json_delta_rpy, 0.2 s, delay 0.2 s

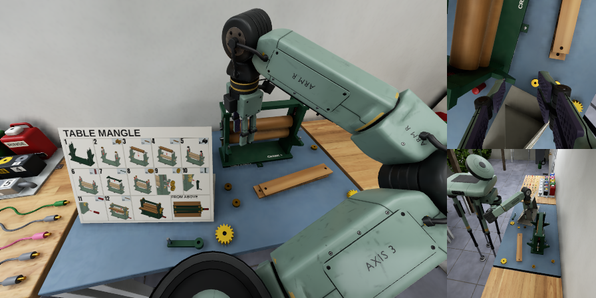R 601 -137 227, 13 -8 -99, -95 -29 -10, 46. Base. Camera 237 -15 513, 72 -13 -68, -18 -98 0

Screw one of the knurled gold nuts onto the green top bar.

{"arm": {"position": {"x": -6.8, "y": 4.7, "z": -13.6}, "rotation": {"roll": 0.9, "pitch": 1.9, "yaw": 1.0}}}
